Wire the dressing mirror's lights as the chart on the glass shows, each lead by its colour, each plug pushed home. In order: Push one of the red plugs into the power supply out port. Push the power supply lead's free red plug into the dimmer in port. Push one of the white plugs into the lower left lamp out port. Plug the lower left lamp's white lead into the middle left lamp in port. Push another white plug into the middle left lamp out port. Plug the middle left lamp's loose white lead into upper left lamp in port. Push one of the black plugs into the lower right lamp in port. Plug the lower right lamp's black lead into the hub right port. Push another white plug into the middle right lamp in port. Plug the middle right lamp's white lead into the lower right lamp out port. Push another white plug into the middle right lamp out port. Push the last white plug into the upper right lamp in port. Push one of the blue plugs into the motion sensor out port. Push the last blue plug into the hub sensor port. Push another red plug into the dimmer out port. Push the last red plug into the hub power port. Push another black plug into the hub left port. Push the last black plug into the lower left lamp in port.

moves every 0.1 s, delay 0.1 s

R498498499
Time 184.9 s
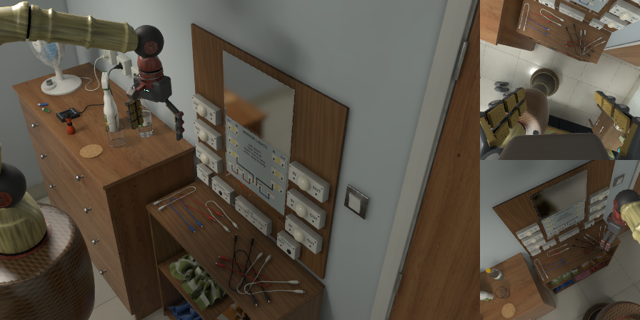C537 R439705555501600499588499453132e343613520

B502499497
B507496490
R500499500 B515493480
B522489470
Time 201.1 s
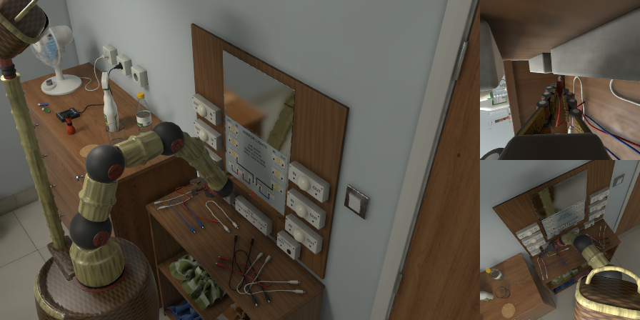C537 R450857682455553572532585458011e438735590

hold
hold
hold
R501499499500500499500
R502500500501499499500
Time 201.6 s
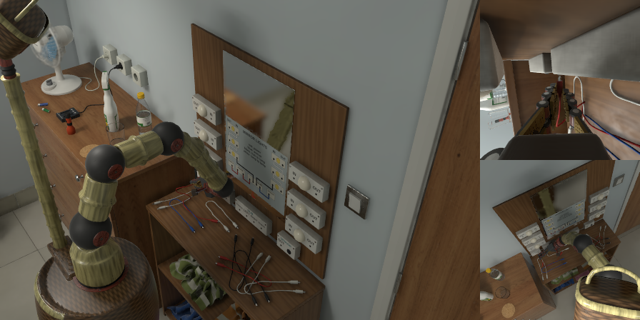C537 R450857682455553572532585458011e438735590

R503500501501499499500
R504500502501499499500
R503498502
R503498501
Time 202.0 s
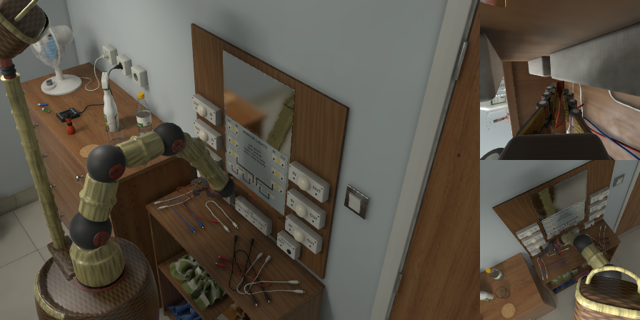C537 R451858683455553572534584459011e439736590

R503498501
R504498502
R505498503
R505498503
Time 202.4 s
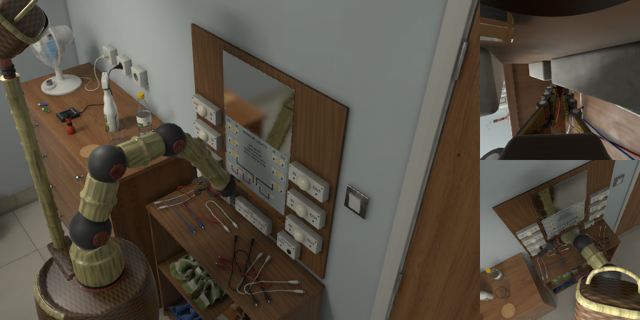C537 R452857684455553572535584459011e439737591

R506497503501501499500
R507497504
R508497505500502499500
R508496505
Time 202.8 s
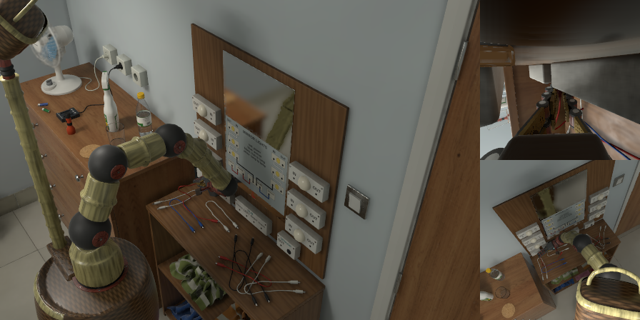C537 R453857684454553571535585460011e440737591

R507497504
hold
hold
R503498501501501499500
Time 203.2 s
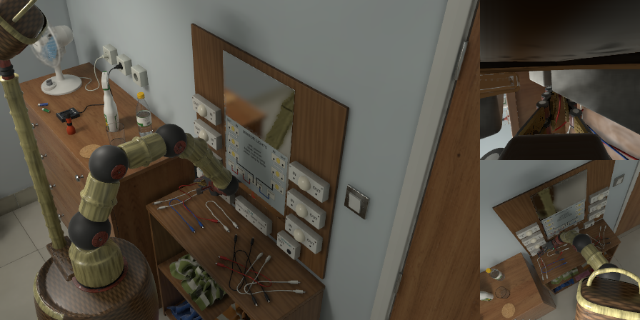C537 R454857685454553571535584459011e441738592

R501498499500500499500
R499498498
R499498498500501500513
hold
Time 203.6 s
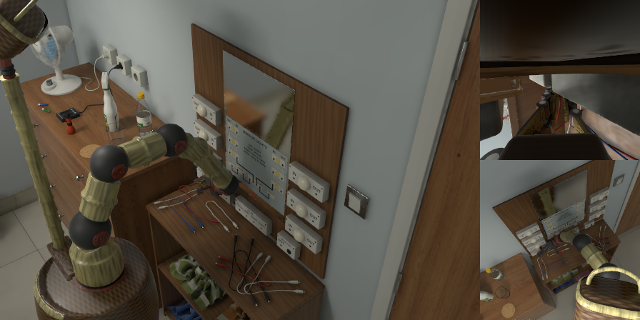C537 R454857685454554571535584459011e440737592

hold
hold
R499498498
hold
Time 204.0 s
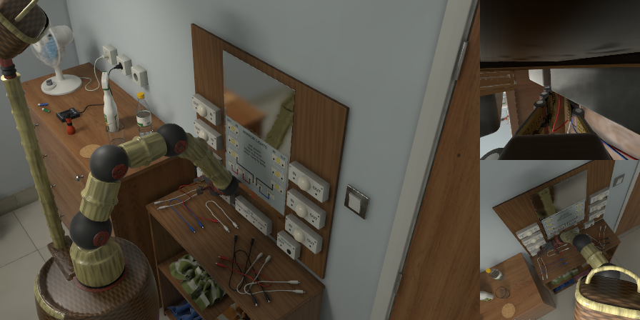C537 R454858685454553571535584459021e440737591

R500497497
R503492488e500498494
R505486477498501500500e499490486
R508484467491504500500
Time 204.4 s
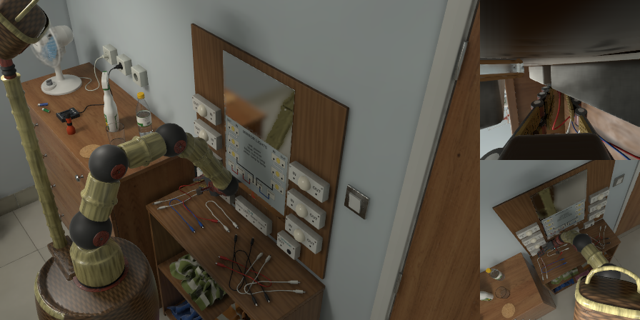C537 R454857683455554571535584459024e440736590

R510485463482508500506
R510493466474513500500
R509499471469517500500
R508502473468520498500
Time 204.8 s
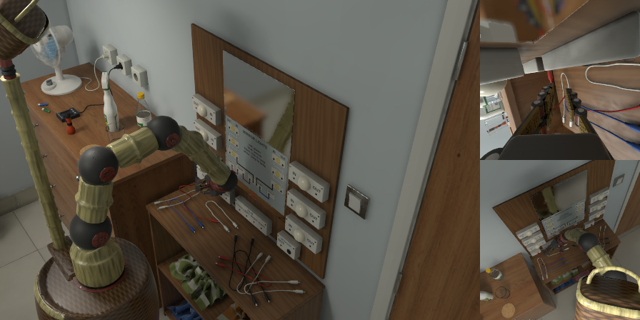C537 R458852669463569562528572437024e435722583

R509502473470521496500
R509502474473520495500
R509503475475520494500
R508505477477520493500
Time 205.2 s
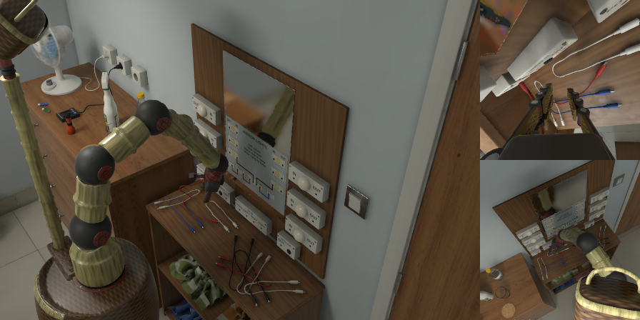C537 R462854656483593533503534406030e428708586

R507506480480519492500
R507508481482518491500
R506511483484516491500
R506514486487514492500
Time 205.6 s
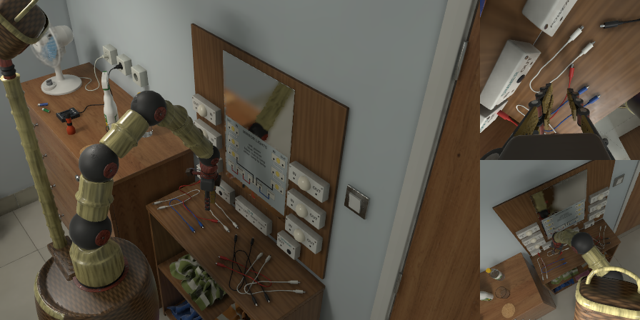C537 R465857649497599511481510402030e426706590

R504516490492509494500
R502514494
R501508497
R501501499500500499500
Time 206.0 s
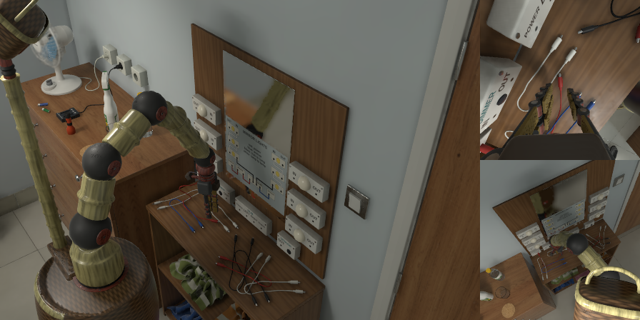C537 R467863645506600498468500405030e426710596

hold
hold
hold
hold
